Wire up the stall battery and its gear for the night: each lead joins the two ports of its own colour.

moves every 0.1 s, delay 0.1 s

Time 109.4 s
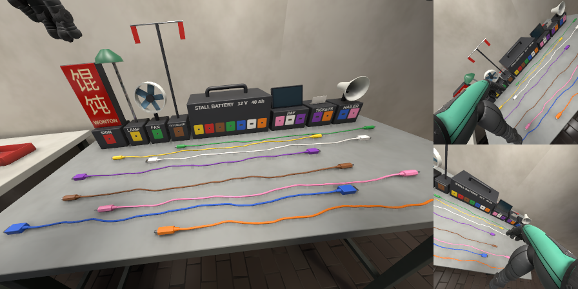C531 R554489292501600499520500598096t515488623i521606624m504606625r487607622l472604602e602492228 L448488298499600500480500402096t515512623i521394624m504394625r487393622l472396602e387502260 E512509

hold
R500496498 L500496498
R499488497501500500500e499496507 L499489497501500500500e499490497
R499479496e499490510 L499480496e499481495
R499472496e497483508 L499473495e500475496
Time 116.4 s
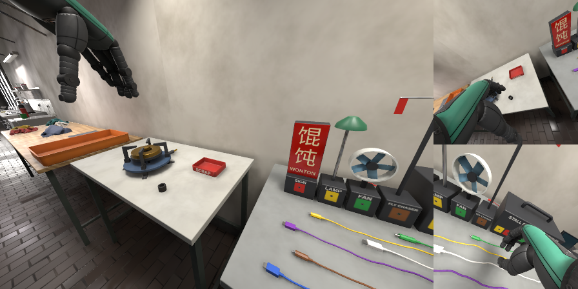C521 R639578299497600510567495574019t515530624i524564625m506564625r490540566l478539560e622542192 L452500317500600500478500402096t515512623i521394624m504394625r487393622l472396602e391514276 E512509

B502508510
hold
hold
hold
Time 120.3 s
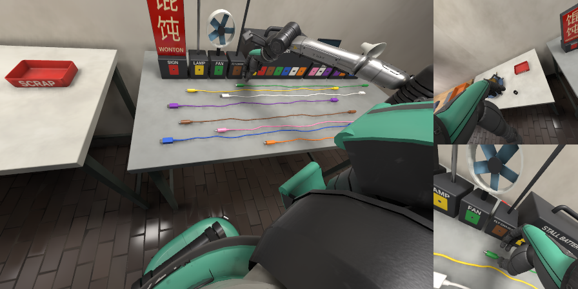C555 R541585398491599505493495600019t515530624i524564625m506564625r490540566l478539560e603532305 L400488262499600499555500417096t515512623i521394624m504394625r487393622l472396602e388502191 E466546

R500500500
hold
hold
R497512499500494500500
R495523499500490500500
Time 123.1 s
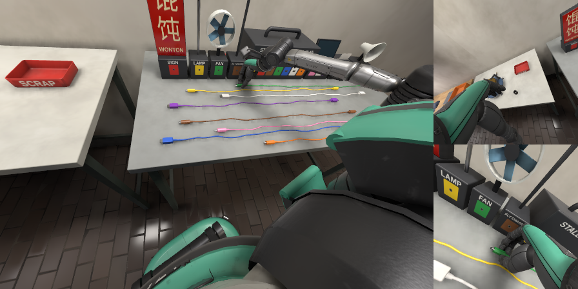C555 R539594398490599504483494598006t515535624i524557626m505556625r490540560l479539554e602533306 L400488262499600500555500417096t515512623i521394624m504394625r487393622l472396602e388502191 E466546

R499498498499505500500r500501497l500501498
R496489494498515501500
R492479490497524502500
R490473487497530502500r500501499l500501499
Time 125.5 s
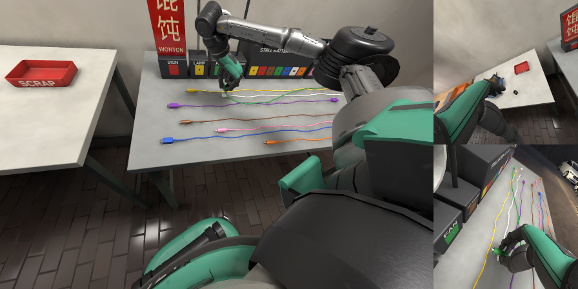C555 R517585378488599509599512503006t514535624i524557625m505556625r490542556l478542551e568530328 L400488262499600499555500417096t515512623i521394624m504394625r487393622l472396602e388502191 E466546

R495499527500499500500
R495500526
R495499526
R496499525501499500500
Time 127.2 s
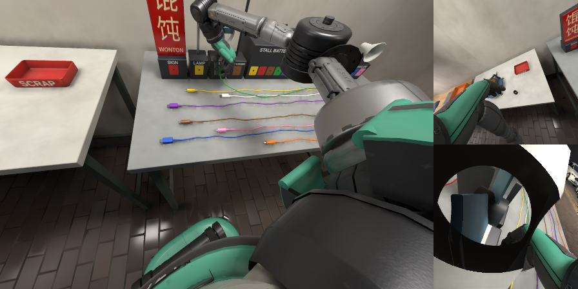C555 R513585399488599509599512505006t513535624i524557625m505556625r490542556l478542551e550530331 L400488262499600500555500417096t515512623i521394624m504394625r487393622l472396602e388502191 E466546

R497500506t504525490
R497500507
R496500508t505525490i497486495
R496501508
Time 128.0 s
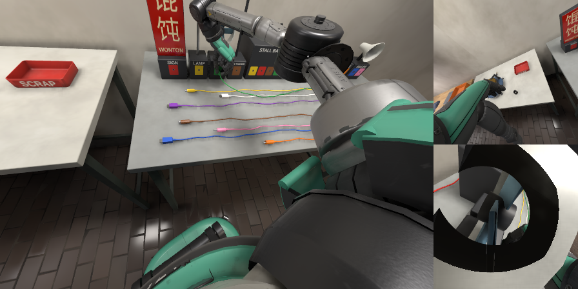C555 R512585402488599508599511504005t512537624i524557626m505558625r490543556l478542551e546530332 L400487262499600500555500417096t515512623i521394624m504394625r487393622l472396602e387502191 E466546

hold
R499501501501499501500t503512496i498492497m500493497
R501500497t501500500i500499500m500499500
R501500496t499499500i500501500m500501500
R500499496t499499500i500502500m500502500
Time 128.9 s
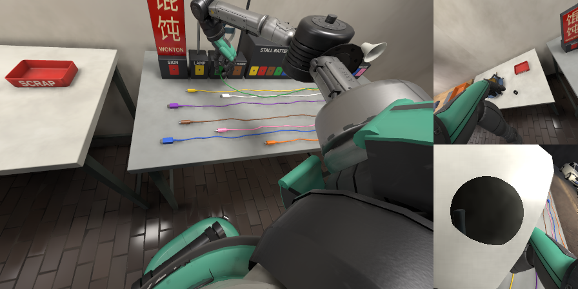C555 R513582398488599509599512505012t512534624i524561626m505561625r490543556l478542551e554528331 L400488262499600499555500417096t515512623i521394624m504394625r487393622l472396602e388502191 E466546

R494481475502484499500t502497500r500498507l501498506
R487488479503475498500m501500500l500500504
R481495485503470498500t501499500i500499500r500500504l500500502
R479499489503469498500r500500502l500500502
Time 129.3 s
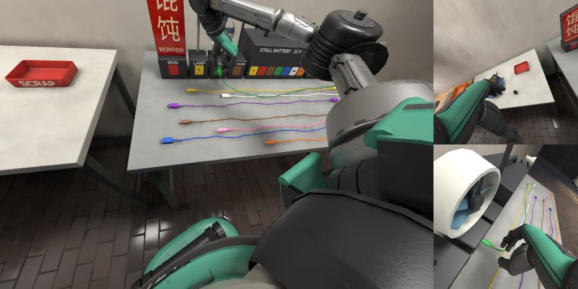C555 R509575389487599509594510532019t514530624i523564625m506564625r490541563l478540556e563526329 L400488262499600499555500417096t515512623i521394624m504394625r487393622l472396602e388502191 E466546

R480502491503469498500r500500502
R481504492503470498500
R482506493503470499500r500500502l501500501
R483507493503470499500l501500501
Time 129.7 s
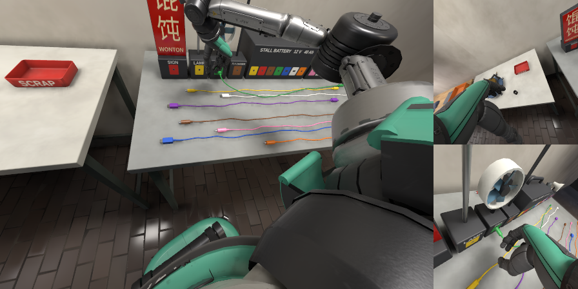C555 R501576385486599507572505570019t515530624i523563625m506564625r490541565l478540558e568526328 L400488262499600499555500417096t515512623i521394624m504394625r487393622l472396602e388502191 E466546

R484508493504469499500e515500495
R485509493504469499500r500499500l500499501
R486510493504470499500
R488512493504470498500
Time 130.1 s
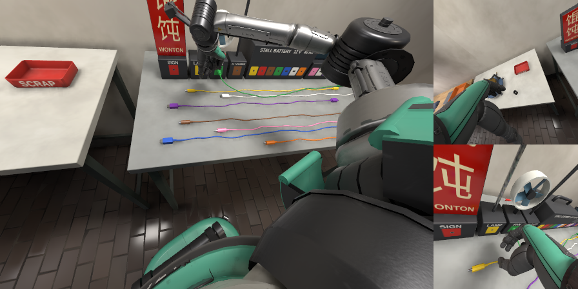C555 R494580382486599505534500594019t515530624i523563625m506564625r490540566l478539559e574527326 L400488262499600499555500417096t515512623i521394624m504394625r487393622l472396602e388502191 E466546

R489512494504470499500
R490512494503472499500
R494508496502482500500
hold
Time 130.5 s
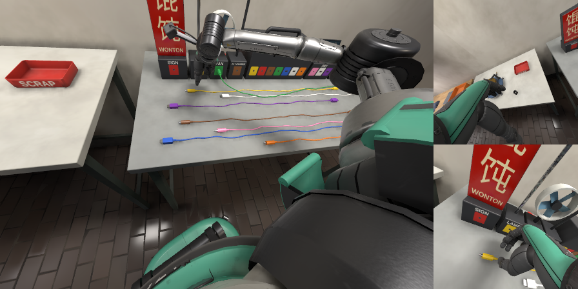C555 R490585380486599504494495600019t515530624i523563625m506564625r490540566l478539560e579529324 L400488262499600499555500417096t515512623i521394624m504394625r487393622l472396602e388502191 E466546

hold
hold
hold
R497509499500495500500
R493518498500490500500
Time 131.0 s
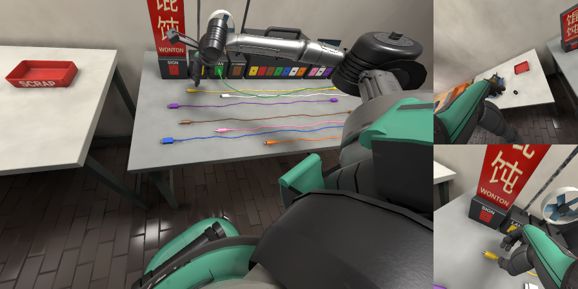C555 R489585380486599504491495599019t515530624i523563625m506564625r490540566l478539560e579530324 L400488262499600499555500417096t515512623i521394624m504394625r487393622l472396602e388502191 E466546

R493521498500490500500
R494517499500494500500
R497514500
R498510500500499500500
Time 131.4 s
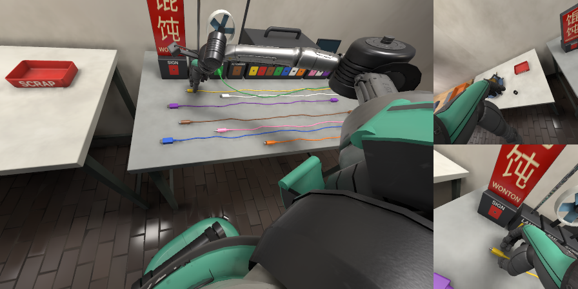C555 R487593379486599502480495598019t515530624i523563625m506564625r490540566l478539560e578532324 L400488262499600499555500417096t515512623i521394624m504394625r487393622l472396602e388502191 E466546

hold
R500504499
Rt501500500
hold
Rt502500501
hold
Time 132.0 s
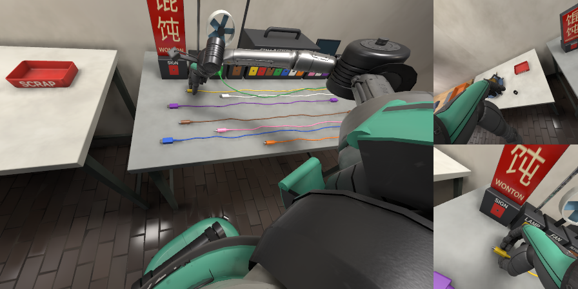C555 R486595379485599502479495598018t514531624i523563625m506564625r490540566l478539560e578532324 L400488262499600500555500417096t515512623i521394624m504394625r487393622l472396602e388502191 E466546

hold
R500504500t501504500i500495500m500495500
Rt501505500
Rt501506500i500495500m500495500
Rt501506500i500495500m500495500
Rt501502500m500494500
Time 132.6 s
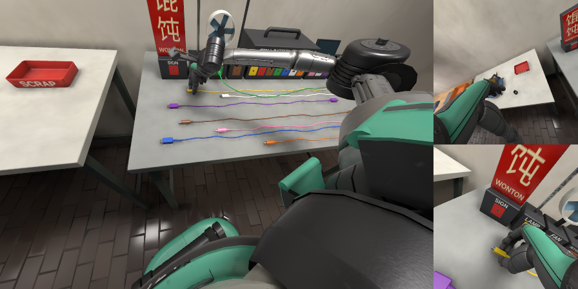C555 R486594379485599502479495598011t514532625i523559626m507559626r490540566l478539560e578532325 L400488262499600500555500417096t515512623i521394624m504394625r487393622l472396602e388502191 E466546

Rt502507498i500498499m500498499
Rt502515495i499496498m499496497r500501498l501501498
Rt503522492i499493497m499494496r500500497
Rt503521492i498492497m499492496l501501497
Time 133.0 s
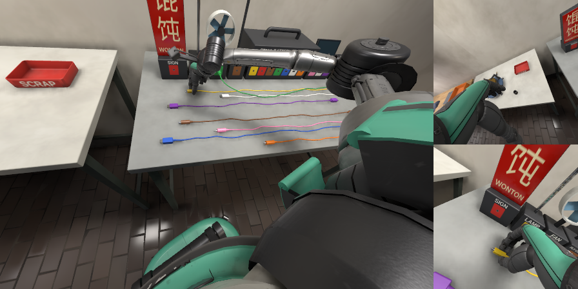C555 R486594379485599502479495598009t514534625i524558625m506558625r490540565l479539558e578532324 L400488262499600500555500417096t515512623i521394624m504394625r487393622l472396602e388502191 E466546

Ri498490496m500491496r500500497
Rr500500497l501500498
Rl500500498
Rt502518494r500500497l500500498
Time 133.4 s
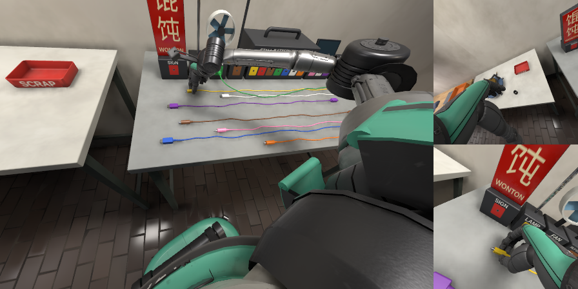C555 R486595379485599502479495598007t515536624i524558625m507557625r490540562l479540556e578532324 L400488262499600500555500417096t515512623i521394624m504394625r487393622l472396602e388502191 E466546

R501498499498506500500
R503490497496518502500r500501497l500501498
R505481496495527504500t502516495i498492497m499493497r500501497l500501498e491492504
R506475495495531504500t502514496i499493498l500501498
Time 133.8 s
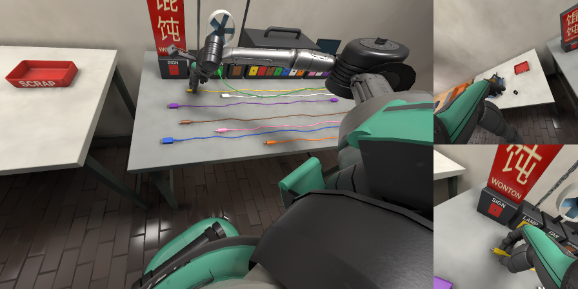C555 R487592378484599501495498600007t514535624i524557625m507558625r490540559l478541553e576531325 L400488262499600499555500417096t515512623i521394624m504394625r487393622l472396602e388502191 E466546

R507475495494532504500t502516495r500501498l500501498
R507477494493532504500t503518494i498491497m499492497
R508480494493533504500t503519493m499491496r500502499
R509482492494533504500t503518493i498490496
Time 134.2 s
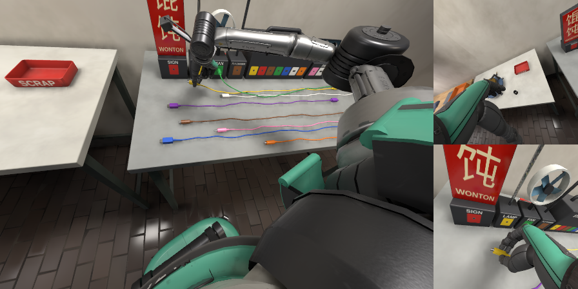C555 R490582376478598502539507592007t514536624i524557626m506558625r490541556l478542551e572528327 L400487262499600499555500417096t515512623i521394624m504394625r487393622l472396602e388502191 E466546

R511486491494532504500
R514490490494532504500
R514495491493533504500
R511501493493533504500e490499503
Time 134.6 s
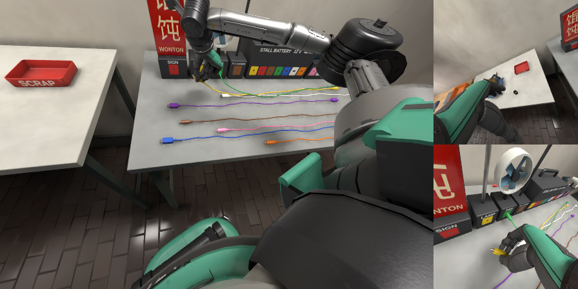C555 R494577373473596506575517563006t514536624i524557625m506557625r490543556l478542551e569527328 L400488262499600499555500417096t515512623i521394624m504394625r487393622l472396602e388502191 E466546

R507506498493532504500e486499504
R503511502494532504500t503515495i498492497m500493497
R500515507494529503500t503513496i498493497
R498517512495523503500m500494497
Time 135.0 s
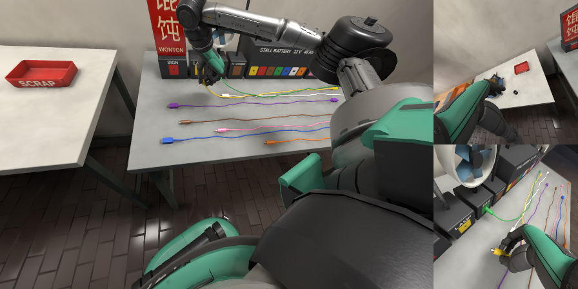C555 R497581373471595510594526521006t513536624i524557625m506558625r490543556l478542551e563528329 L400488262499600500555500417096t515512623i521394624m504394625r487393622l472396602e388502191 E466546

R498514512497514502500t503515495i498492497m500493497
R499507507499506501500t503517494m500492496
Rt503515495m500493497
Rt503513496i498493498m500494498
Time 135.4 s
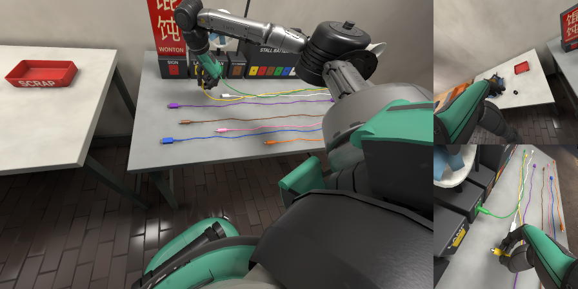C555 R496586376471595512596529503007t514536624i524557625m506557625r490543556l478542551e559530330 L400488262499600499555500417096t515512623i521394624m504394625r487393622l472396602e388502191 E466546

hold
Rm499494497
hold
hold
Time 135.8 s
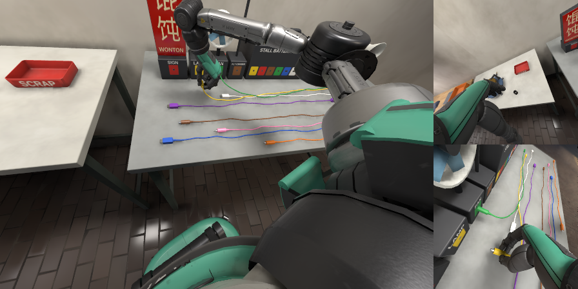C555 R496585376471595512596529504007t514535624i523557626m506557625r490543556l478542551e559530330 L400488262499600499555500417096t515512623i521394624m504394625r487393622l472396602e388502191 E466546

hold
R498499512500501500500
R495499525500502500500
R493499532500502500500
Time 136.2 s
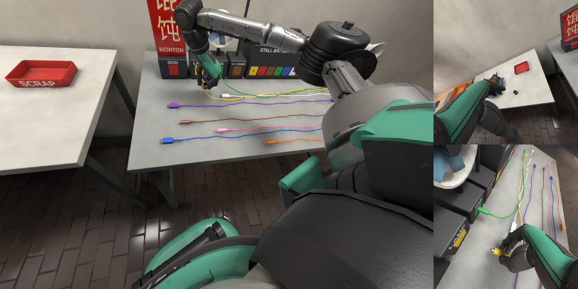C555 R495585380471595512596529503007t514535624i523557626m506557625r490543556l478542551e556530331 L400488262499600500555500417096t515512623i521394624m504394625r487393622l472396602e388502191 E466546

R494499531501502501500t503515495i499492497m500493497
R496499525t503517494i499491496
R497499518t503519493i498490496m500492496
R497499513t503516495i498492497m500493497
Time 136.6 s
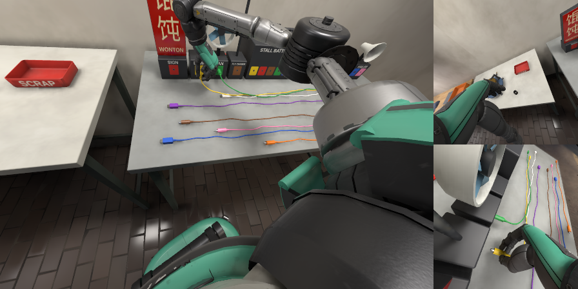C555 R493585391471595513596530501006t514535624i524557625m506557625r490543556l478542551e547530331 L400488262499600499555500417096t515512623i521394624m504394625r487393622l472396602e388502191 E466546

R498499509t503513496i498493498m500494498
R498498506
R499498504
R499498504t503514496i499492497m499493497
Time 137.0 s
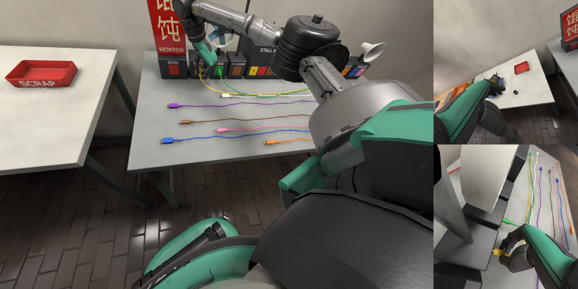C555 R492585394471595513596529501007t513536624i523557626m506558626r490543556l478542551e544530331 L400488262499600499555500417096t515512623i521394624m504394625r487393622l472396602e388502191 E466546

R499499505t503515495i499491496m499492496
Rt504517494i498490496m500491496
R498500503t504518494
hold
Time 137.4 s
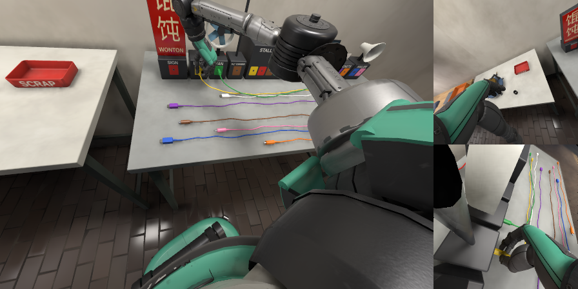C555 R492585395471595513596529501006t513536624i524556625m506558625r490543556l478542551e543530331 L400488262499600500555500417096t515512623i521394624m504394625r487393622l472396602e388502191 E466546

Rm499491496
hold
Rt504520492i498488495m499489495
R498500504t505523491i498487495m500488494
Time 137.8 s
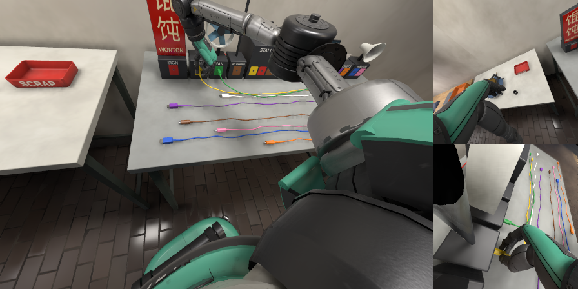C555 R492585395471595513596529501006t513536624i523557625m506558625r490543556l478542551e543530331 L400488262499600500555500417096t515512623i521394624m504394625r487393622l472396602e388502191 E466546

R497500506t505523490i498487494
R497500508t505523490m500487493
R496500509i497487494
R496500508
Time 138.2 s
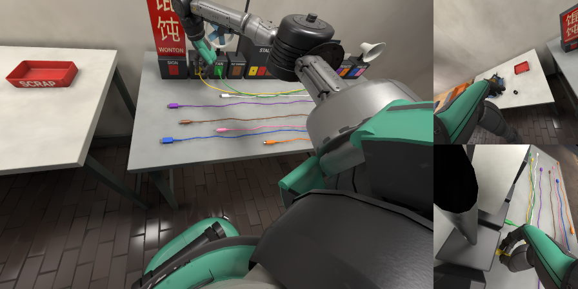C555 R492585397471595512596529500005t514537624i524557625m507558625r490543556l478542551e541530331 L400488262499600500555500417096t515512623i521394624m504394625r487393622l472396602e387502191 E466546

R496499509t504524490i497488496m498487494
hold
R496500508
hold
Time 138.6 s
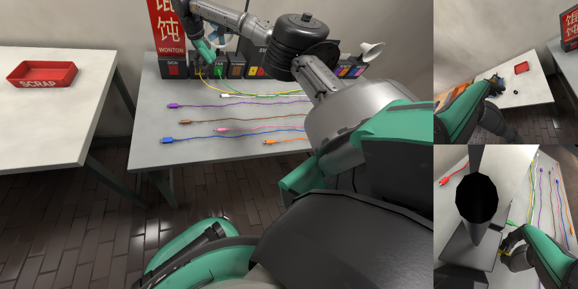C555 R492585398471595512596529500005t512539623i523558626m505560626r490543556l478542551e539530331 L400488262499600500555500417096t515512623i521394624m504394625r487393622l472396602e387502191 E466546

hold
R499500501t503511496i499493498m501493497
R501500496t500499500i500499500m500499500
R501500496i500501500m500501500
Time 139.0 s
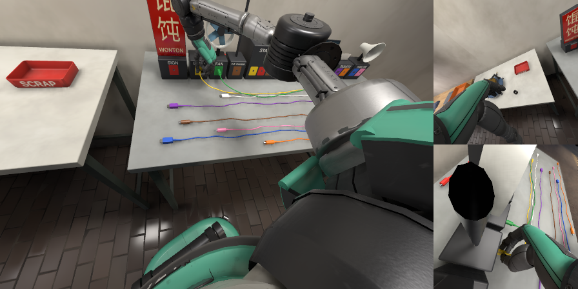C555 R492584397471595513596529501006t513538624i523558626m505560626r490543556l478542551e542530331 L400488262499600500555500417096t515512623i521394624m504394625r487393622l472396602e388502191 E466546

R500499496t499499500i500502500m499502500
R500494496t499499500i499502500m500503500
R501488494500499500500t499497500i499502500m500503500
R502482484500497499500t501492500i500506499m500506499r500500503l500499503
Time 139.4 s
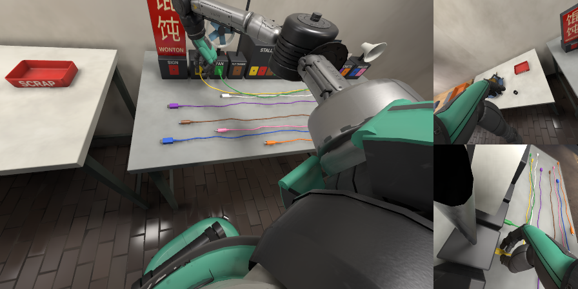C555 R492582395471595513596530501011t512536624i522561626m505563626r490543556l478542551e544529331 L400488262499600499555500417096t515512623i521394624m504394625r487393622l472396602e388502191 E466546

R501479473501492498500t502492500i501505499m501503499r500499504
R496482466503483497500t503494501r500498507l501498506
R491488464504474496500l500499503
R487494467504470495500r500500503l500500503
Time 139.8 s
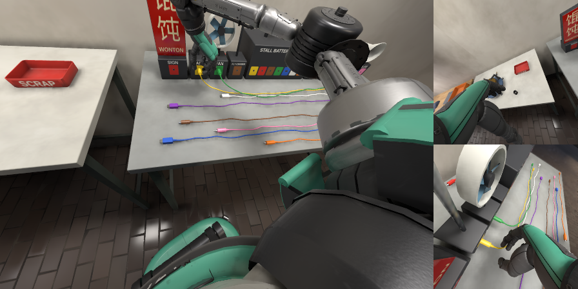C555 R491575382472595511594525524023t514528624i523566625m506566625r490541562l478540556e554526331 L400488262499600499555500417096t515512623i521394624m504394625r487393622l472396602e388502191 E466546

R485498472504469494500r500500502l500500502
R485502475504469494500r500500502
R485504476505469495500r500499503
R486505477505469495500l501500501
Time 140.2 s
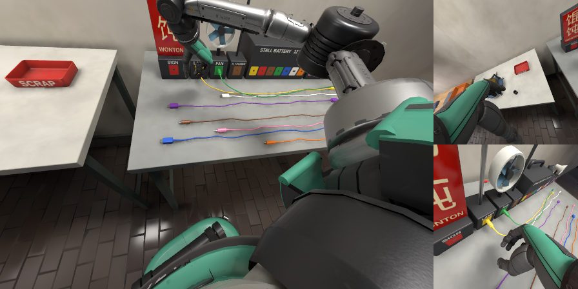C555 R485576371476597505576515564023t515528625i523566625m506566625r490541565l478540558e559525330 L400488262499600499555500417096t515512623i521394624m504394625r487393622l472396602e388502191 E466546

R487505478505469495500
R488506480505469495500e509497498
R488509481505469495500l500499501
R489511483504469495500
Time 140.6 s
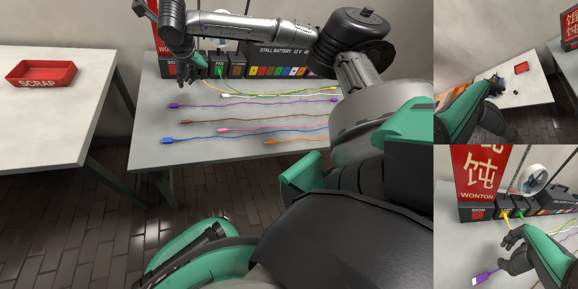C555 R480578362482598503541505591023t515528625i523566625m506566625r490540566l479540559e563524329 L400487262499600499555500417096t515512623i521394624m504394625r487393622l472396602e388502191 E466546

R490512484504469495500
R491514486505469495500
R493514487505472495500
R496509492503482497500
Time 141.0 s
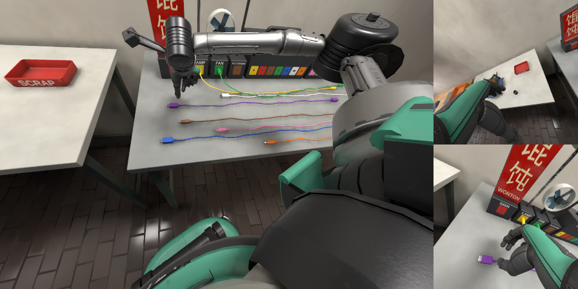C555 R476584356489599503498497600023t515528625i523566625m506566625r490540566l478539560e567526328 L400487262499600499555500417096t515512623i521394624m504394625r487393622l472396602e388502191 E466546

hold
hold
R500500500
hold
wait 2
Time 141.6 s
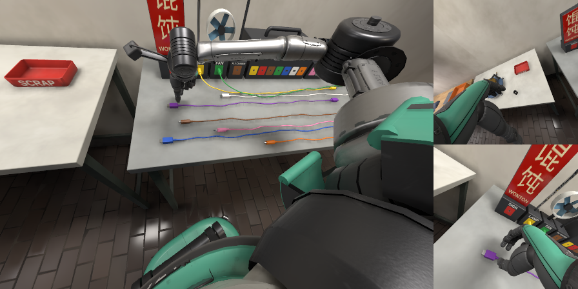C555 R476585355490599503492497600023t515528625i523566625m506566625r490540566l478539560e568527328 L400487262499600499555500417096t515512623i521394624m504394625r487393622l472396602e388502191 E466546

R497512499500495500500
R494524498499490500500
R495526498499491500500
R497519500
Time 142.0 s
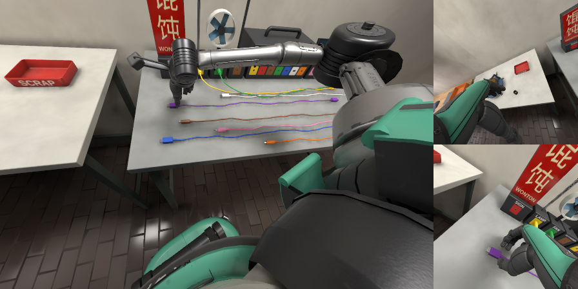C555 R474592355490599501482498598023t515528625i523566625m506566625r490540566l478539560e568529328 L400487262499600499555500417096t515512623i521394624m504394625r487393622l472396602e388502191 E466546

R499510500
hold
Rt501500500
hold
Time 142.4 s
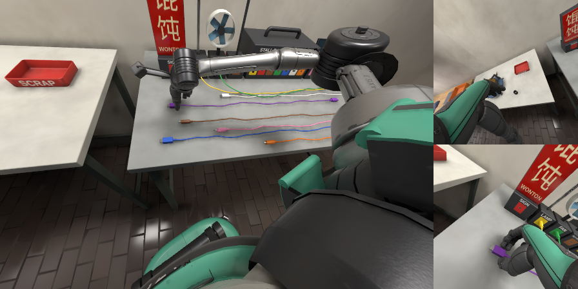C555 R473594355489599501482497598022t514529624i523566625m506566625r490540566l478539560e568530328 L400487262499600500555500417096t515512623i521394624m504394625r487393622l472396602e388502191 E466546

hold
R500503500t502499500m501500501
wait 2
Rt501505500i500496500m500496500
Rm500495500
Ri500496500
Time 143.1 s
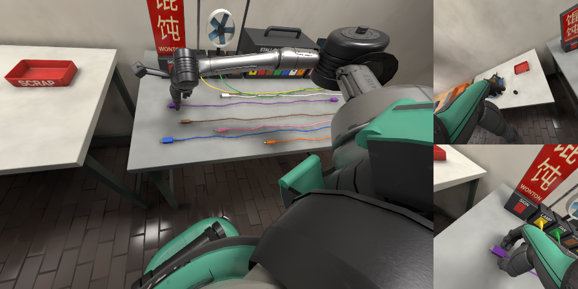C555 R473594355489599501482497598021t515528624i523564625m507564625r490540566l478539560e568530328 L400487262499600500555500417096t515512623i521394624m504394625r487393622l472396602e388502191 E466546

Rt501506500i500496500m500495500
Rt501506500i500496500m500495500
Rt501501500i500495500m500495500
Rt501507498i500498499m500499499
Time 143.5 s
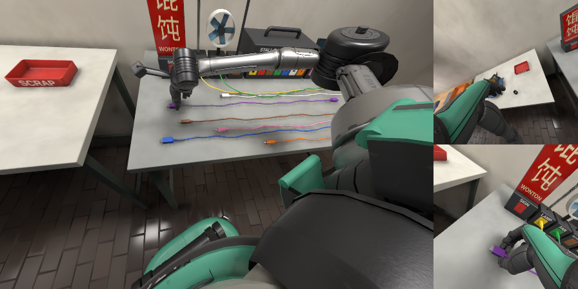C555 R473594355489599501482497598014t514530625i524560626m507558625r490540566l478539560e568530328 L400487262499600500555500417096t515512623i521394624m504394625r487393622l472396602e388502191 E466546

Rt502517494i499494497m499496497r500500497l500501498
Rt503527490i498491496m499493496l501500497
Rt504527490i498488496m499491496r500500497l501501497
Rm499491496r500500497l501501497
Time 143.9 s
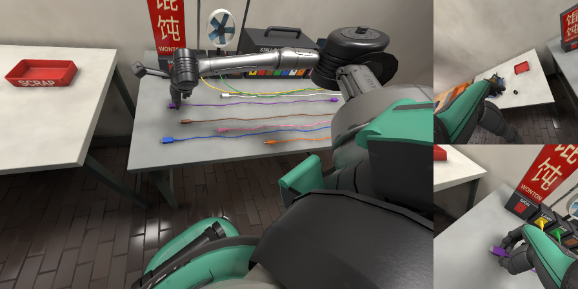C555 R473594355489599501482497598010t514534624i524560625m506557624r490540564l479539557e568530328 L400487262499600500555500417096t515512623i521394624m504394625r487393622l472396602e388502191 E466546

Rr500500497
Rt504525490m500490495r500500497l500500498
Rt504526490i497487495r500500497l500500498
hold
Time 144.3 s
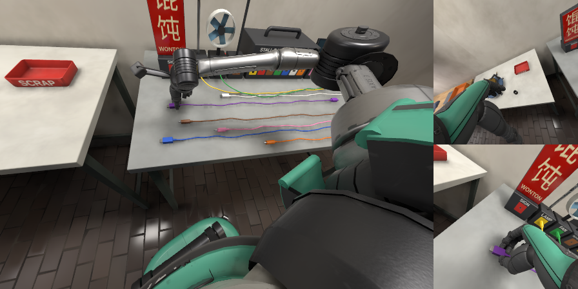C555 R473594355489599501482497598009t514534624i524560625m506556624r490540561l479540555e568530328 L400487262499600500555500417096t515512623i521394624m504394625r487393622l472396602e388502191 E466546

R501497501500503500500r500501497l500501498
R501488501500509500500
R501474501500516500500e489489503
R504463500501522500500r499501499l500501498e486484503
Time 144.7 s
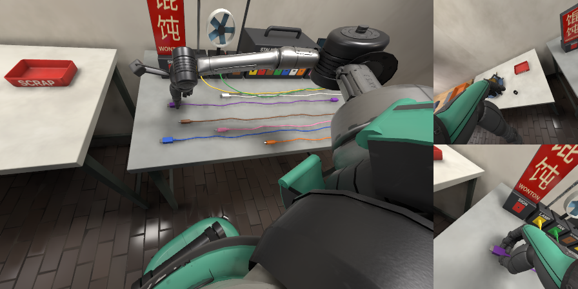C555 R474591355489599502490497599009t514534624i523560625m507556624r491541558l479541552e566528328 L400487262499600499555500417096t515512623i521394624m504394625r487393622l472396602e388502191 E466546

R510460501501527499500e486482502
R518462504501530499500
R529471508500531499500r500501499
R541481512500531499500
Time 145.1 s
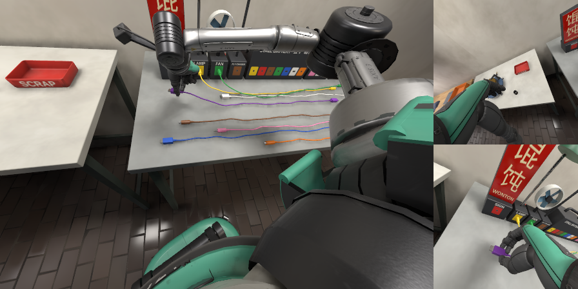C555 R479576357491599507528496596009t514534624i523560625m507556624r490542557l478542551e562523329 L400488262499600500555500417096t515512623i521394624m504394625r487393622l472396602e388502191 E466546

R550489515500531499500
R556493517501531499500
R560496517501531499500
R561497518500531499500e524496491
